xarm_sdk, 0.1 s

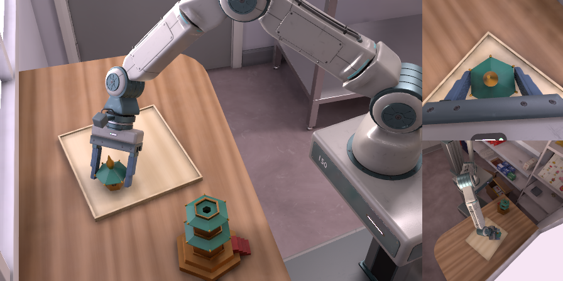R 629 -250 859, 39 44 -81, 74 -67 -1, 75. Camera 758 605 1805, -29 -65 -70, -91 42 -1
arm.set_servo_cartesian([628.8, -249.6, 859.4, -179.5, -36.0, 47.3])
arm.set_gripper_position(579)

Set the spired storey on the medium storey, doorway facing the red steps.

arm.set_servo_cartesian([628.9, -249.6, 859.2, -179.5, -36.0, 47.2])
arm.set_gripper_position(532)
